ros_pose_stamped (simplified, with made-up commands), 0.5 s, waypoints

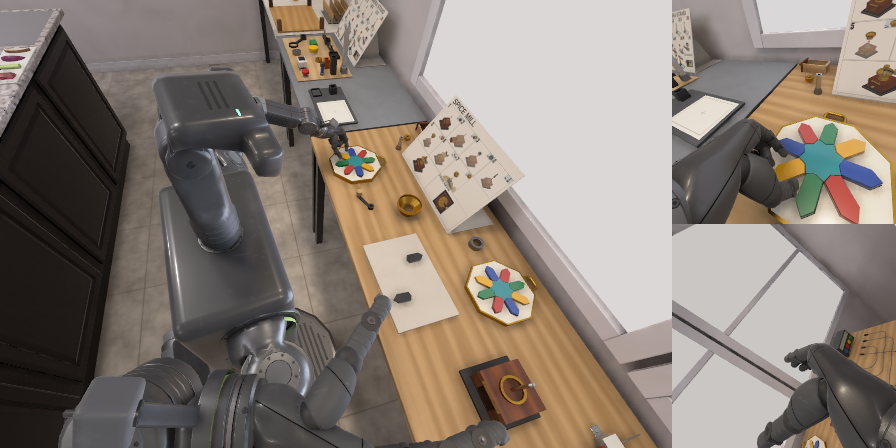R 142 -295 1437, 97 26 3, 26 -97 -2, 96, tips 15 -12 123, 21 106 124, 4 106 125, -13 107 122, -28 104 102. L 475 539 866, 29 -37 -89, -80 -60 -1, 19, tips 14 -23 124, 15 -71 126, 6 -43 73, -10 -40 63, -22 -39 58. Base. Camera 41 -303 1695, 27 51 -82, 92 -38 6
right_pose: {position: {x: 0.1420, y: -0.2945, z: 1.4369}, orientation: {x: -0.692, y: -0.083, z: -0.710, w: 0.101}}
right_gripper: {position: 0.0960}
right_thumb: {thumb_x: 0.0149, thumb_y: -0.0120, thumb_z: 0.1231}
right_index: {index_x: 0.0211, index_y: 0.1056, index_z: 0.1242}
right_middle: {middle_x: 0.0039, middle_y: 0.1063, middle_z: 0.1253}
right_ring: {ring_x: -0.0125, ring_y: 0.1067, ring_z: 0.1216}
right_little: {little_x: -0.0282, little_y: 0.1044, little_z: 0.1022}
left_pose: {position: {x: 0.4753, y: 0.5388, z: 0.8661}, orientation: {x: 0.869, y: -0.433, z: 0.216, w: 0.103}}
left_gripper: {position: 0.0191}
left_thumb: {thumb_x: 0.0145, thumb_y: -0.0230, thumb_z: 0.1242}
left_index: {index_x: 0.0154, index_y: -0.0712, index_z: 0.1256}
left_middle: {middle_x: 0.0061, middle_y: -0.0430, middle_z: 0.0730}
left_ring: {ring_x: -0.0098, ring_y: -0.0403, ring_z: 0.0626}
left_little: {little_x: -0.0215, little_y: -0.0393, little_z: 0.0575}
base: {forward: 0.0000, left: 0.0000, turn_left: 0.000}

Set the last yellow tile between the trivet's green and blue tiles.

right_pose: {position: {x: 0.1413, y: -0.2948, z: 1.4369}, orientation: {x: -0.692, y: -0.083, z: -0.710, w: 0.101}}
left_pose: {position: {x: 0.4322, y: 0.5103, z: 0.9329}, orientation: {x: 0.881, y: -0.413, z: 0.231, w: 0.008}}
left_gripper: {position: 0.0454}
left_thumb: {thumb_x: 0.0152, thumb_y: -0.0050, thumb_z: 0.1243}
left_index: {index_x: 0.0154, index_y: -0.0883, index_z: 0.1257}
left_middle: {middle_x: 0.0061, middle_y: -0.0439, middle_z: 0.0744}
left_ring: {ring_x: -0.0098, ring_y: -0.0403, ring_z: 0.0661}
left_little: {little_x: -0.0215, little_y: -0.0393, little_z: 0.0595}
base: {forward: 0.0001, left: 0.0001, turn_left: 0.000}
